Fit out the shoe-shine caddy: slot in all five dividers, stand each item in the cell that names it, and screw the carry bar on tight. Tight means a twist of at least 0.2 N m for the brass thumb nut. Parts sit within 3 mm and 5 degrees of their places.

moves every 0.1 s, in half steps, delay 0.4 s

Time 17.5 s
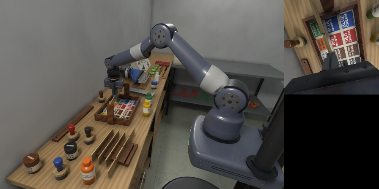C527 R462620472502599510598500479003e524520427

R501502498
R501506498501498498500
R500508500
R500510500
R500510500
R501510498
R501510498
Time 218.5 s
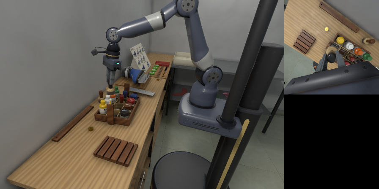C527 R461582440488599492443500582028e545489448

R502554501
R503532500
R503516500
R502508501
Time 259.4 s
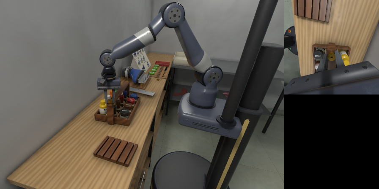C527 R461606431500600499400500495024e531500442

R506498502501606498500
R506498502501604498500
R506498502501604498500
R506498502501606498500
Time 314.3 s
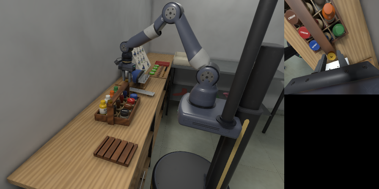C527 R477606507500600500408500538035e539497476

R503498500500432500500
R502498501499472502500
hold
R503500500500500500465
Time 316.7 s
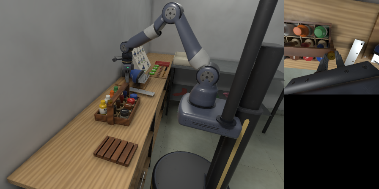C527 R478606507500600500495500600024e539497476

R501496498502604501500
R501496498500606500500
R500496500500604500500
R500496500503604500500
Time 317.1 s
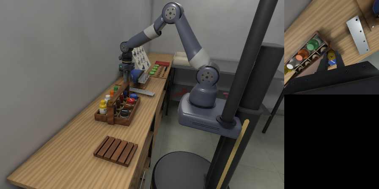C527 R478606507500600500568500574024e539497476

R500496500503604500500
R501496498500604500500
R501496498500606500500
R500496500500604500500
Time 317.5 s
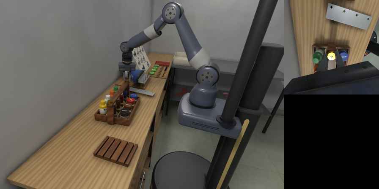C527 R478606507500600500600500504024e539497476

R500496500500604500500
R500496500503606500500
R500496500503606500500
R500496500500602500500
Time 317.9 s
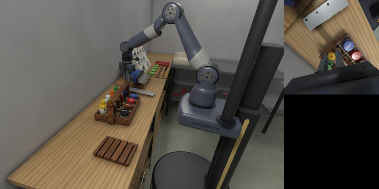C527 R478606507500600500574500433024e539497476

R500496500500570500500
R500496500502530501500
hold
hold
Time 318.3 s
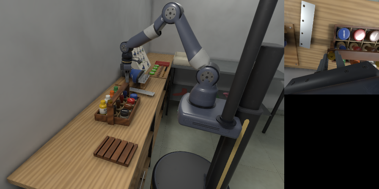C527 R478606507500600500505500400024e539497476

R500496500500500500511
hold
hold
R503498500502498501500
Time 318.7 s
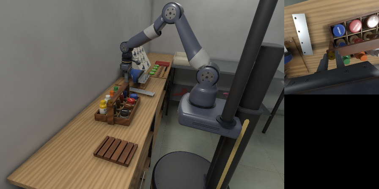C527 R478606507500600500483500402024e539497476

R503500500502496501500
R503500500500464500500
R503500500498424499500
R502498501500402500500
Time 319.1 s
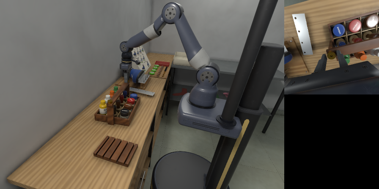C527 R477606507500600500482500402035e539497476

R500498500499396502500
R501498498499396502500
R503498500500396500500
R503498500500396500500
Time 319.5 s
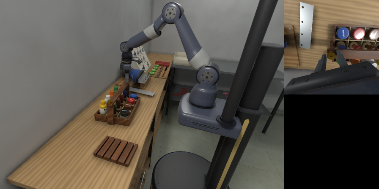C527 R477606507501600500520500402035e539497476

R503498500498394499500
R502498501498396499500
R502498501500394500500
R502498501499394502500
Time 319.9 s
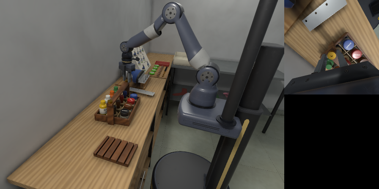C527 R477606506500600500584500445035e539497476

R503498500499396502500
R503500500500396500500
R501500498500396500500
R501498498498396499500
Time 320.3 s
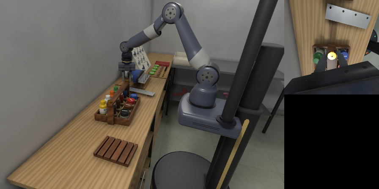C527 R477605507500600500598500520035e539497476

R502498501498396499500
R502498501500394500500
R502498501500394500500
R503498500500396500500
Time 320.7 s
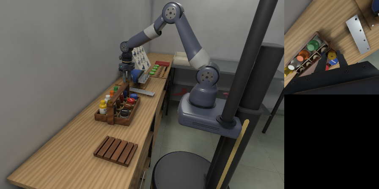C527 R477606506500600500555500583035e539497476

R503498500499396502500
R503498500499396502500
R503498500500396500500
R500500500500394500500
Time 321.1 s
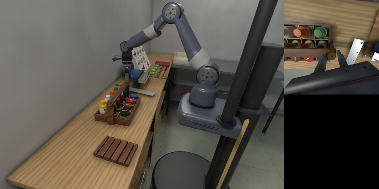C527 R477605507500600500480500598035e539497476

R500498500500394500500
R503498500500394500500
R503498500500394500500
R503500500500394500500
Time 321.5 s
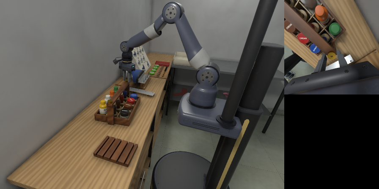C527 R477605506500600500417500556035e539497476

R502498501498400499500
R502498501498432499500
R502498501499472502500
hold
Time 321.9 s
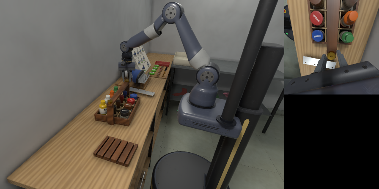C527 R477605507500600500402500480035e539497476

R503498500500500500465
hold
hold
hold
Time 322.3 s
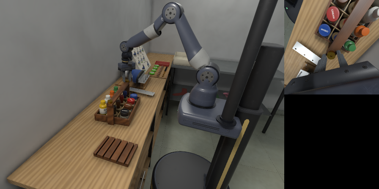C527 R477605507500600500418500442035e539497476

R500500500500502500500
R500500500502536501500
R500500500502578501500
R501500498502598501500
R501500498502604501500
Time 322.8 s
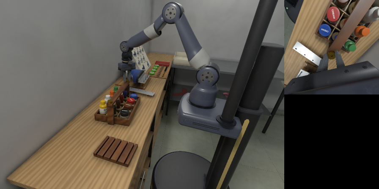C527 R478605507501600500418500442024e539497476

R501500498500606500500
R500500500500606500500
R500498500500606500500
R500498500500606500500
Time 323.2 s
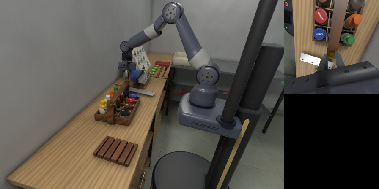C527 R478605507500600500401500486024e539497476

R500498500500606500500
R500498500500606500500
R500498500501606498500
R500498500501604498500
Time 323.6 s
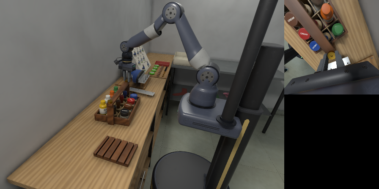C527 R478605507500600500420500560024e539497476

R500498500502606501500
R500498500502606501500
R500498500502606501500
R500498500502606501500
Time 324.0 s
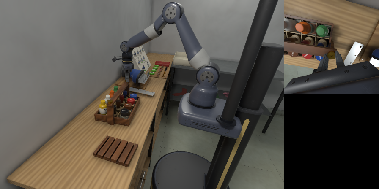C527 R478605507500600500485500599024e539497476

R500498500503604500500
R500498500503604500500
R500498500500604500500
R500498500500604500500
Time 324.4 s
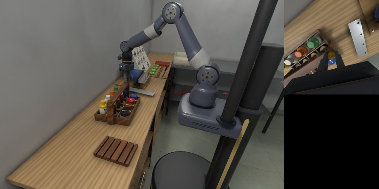C527 R478605507500600500560500580024e539497476

R500498500502606501500
R500498500503606500500
R500498500501606498500
R500498500500604500500
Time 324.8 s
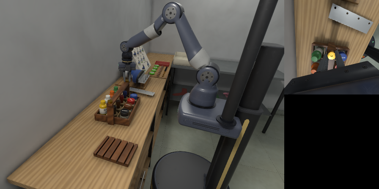C527 R478605507500600500599500514024e539497476

R500498500502604501500
R500498500502606501500
R500498500502606501500
R500498500502602501500
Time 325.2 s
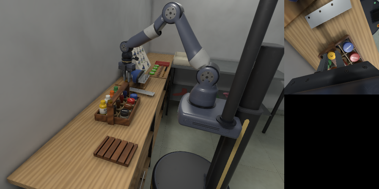C527 R478605507501600500580500440024e539497476

R500498500502570501500
R500498500502528501500
hold
hold
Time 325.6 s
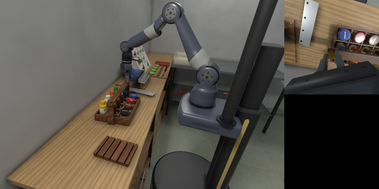C527 R478605507500600500514499401024e539497476

R500498500502500501511
hold
hold
R503498500
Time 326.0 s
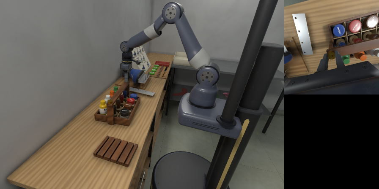C527 R478605507500600499483499401024e539497476

R503498500500484500500
R503498500500444500500
R503500500500410500500
R503500500500396500500
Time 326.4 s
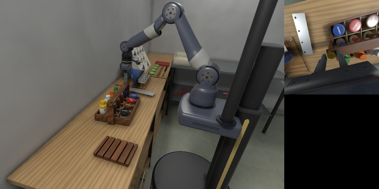C527 R477605507500600500483500402035e539497476

R503498500498394499500
R502498501498394499500
R500498500500394500500
R500500500499396502500
